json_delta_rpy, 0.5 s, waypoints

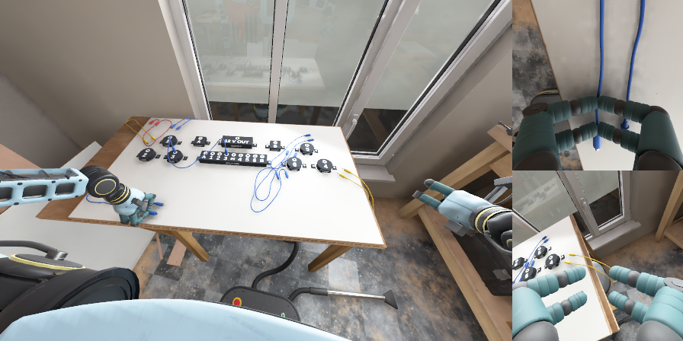R 460 -394 189, 78 0 -62, -24 -92 -30, 25, tips 19 -21 109, 19 21 109, -19 21 109, -19 -21 109. L 313 464 14, 9 -1 -100, 100 -1 9, 0, tips 19 6 109, 19 -6 108, -19 -7 107, -19 6 107. Base. Head 12 50. Camera 127 16 589, 62 13 -77, 21 -98 0

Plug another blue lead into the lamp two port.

{"right": {"position": {"x": -0.1, "y": -0.3, "z": -0.1}, "grip": 0.22, "thumb": {"thumb_x": 0.0, "thumb_y": 0.0, "thumb_z": -0.1}, "index": {"index_x": 0.0, "index_y": -0.5, "index_z": -0.6}, "middle": {"middle_x": 0.0, "middle_y": -0.3, "middle_z": -0.6}, "ring": {"ring_x": 0.0, "ring_y": 0.3, "ring_z": -0.6}}, "left": {"position": {"x": -0.2, "y": -0.1, "z": -6.3}, "rotation": {"roll": 0.2, "pitch": -0.2, "yaw": 0.0}, "thumb": {"thumb_x": 0.0, "thumb_y": 4.1, "thumb_z": -0.4}, "index": {"index_x": 0.0, "index_y": -3.0, "index_z": 0.1}, "middle": {"middle_x": 0.0, "middle_y": -3.4, "middle_z": 1.4}, "ring": {"ring_x": 0.0, "ring_y": 3.9, "ring_z": 1.4}}}
